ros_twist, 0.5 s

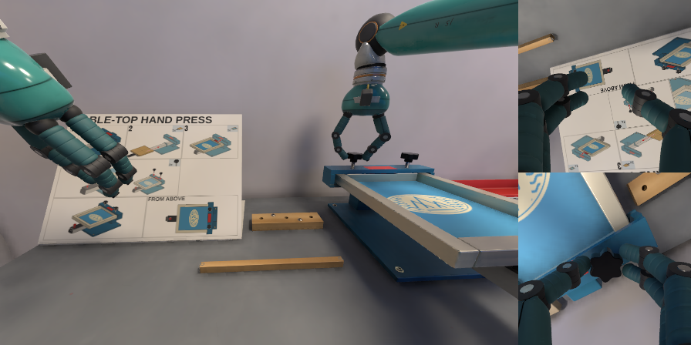R 596 -258 995, 1 1 -100, 48 88 1, 30, tips 0 -23 145, 12 23 146, -12 26 147. L 431 193 997, 46 -11 -88, 36 93 7, 34, tips 0 26 145, 12 -25 146, -12 -25 146. Base. Camera 201 -5 1070, 96 -5 -29, -5 -100 0

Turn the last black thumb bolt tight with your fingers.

right_twist: {linear: {x: 0.004, y: 0.002, z: 0.001}, angular: {x: -0.01, y: -0.03, z: 2.21}}
right_gripper: {position: 0.043}
right_thumb: {thumb_x: 0.000, thumb_y: -0.015, thumb_z: 0.001}
right_index: {index_x: 0.000, index_y: 0.007, index_z: 0.000}
right_middle: {middle_x: 0.000, middle_y: 0.003, middle_z: 0.000}
left_twist: {linear: {x: 0.000, y: 0.000, z: 0.000}, angular: {x: 0.00, y: 0.00, z: 0.00}}
left_gripper: {position: 0.034}
left_thumb: {thumb_x: 0.000, thumb_y: 0.000, thumb_z: 0.000}
left_index: {index_x: 0.000, index_y: 0.000, index_z: 0.000}
left_middle: {middle_x: 0.000, middle_y: 0.000, middle_z: 0.000}
cmd_vel: {linear: {x: 0.000, y: 0.000}, angular: {z: 0.000}}
